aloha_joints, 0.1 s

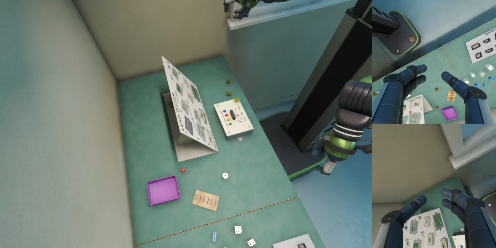R joints -18 -30 139 -65 -74 -145, 342 -332 390, 15 -63 -76, -82 35 -45, 29, tips 0 -23 145, 12 23 147, -12 22 147. L joints 12 -17 124 -24 -75 -143, 388 329 269, 0 0 -100, 65 76 1, 29, tips 0 23 145, 12 -22 147, -12 -23 147. Torso joints 833. Base. Camera 810 422 926, -13 -51 -85, -92 38 -9
[0.205, -0.292, 2.168, -0.421, -1.308, -2.494, 0.23, 0.000, 0.023, 0.145, 0.012, -0.022, 0.147, -0.012, -0.023, 0.147, -0.315, -0.531, 2.431, -1.139, -1.291, -2.537, 0.23, 0.000, -0.023, 0.145, 0.012, 0.023, 0.147, -0.012, 0.022, 0.147, 0.833, 0.000, 0.000, 0.000]

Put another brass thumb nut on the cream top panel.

[0.205, -0.291, 2.168, -0.421, -1.308, -2.494, 0.23, 0.000, 0.023, 0.145, 0.012, -0.022, 0.147, -0.012, -0.022, 0.147, -0.278, -0.538, 2.322, -1.067, -1.231, -2.424, 0.23, 0.000, -0.023, 0.145, 0.012, 0.023, 0.147, -0.012, 0.023, 0.147, 0.833, 0.000, 0.000, 0.000]
